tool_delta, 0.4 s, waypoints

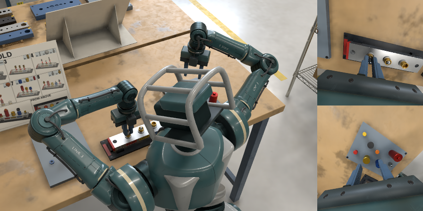R 174 993 1153, 0 100 0, 96 0 -28, 48. L -82 1068 902, 0 100 0, 88 0 48, 12. Base. Camera 1138, 2 72 70, 100 -3 0

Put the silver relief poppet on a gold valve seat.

L500500500500500500516 B500500500
